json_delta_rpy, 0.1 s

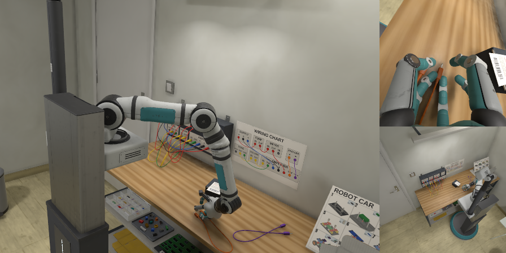R 468 -187 786, 21 74 -64, 86 -45 -24, 43, tips 0 -37 147, 35 -11 147, 22 29 147, -8 12 150, -17 -9 149. Base. Camera -550 -998 1688, 68 65 -34, 71 -70 9

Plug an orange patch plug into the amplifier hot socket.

{"arm": {"grip": 0.16, "ring": {"ring_x": 1.2, "ring_y": -2.4, "ring_z": -0.8}}}
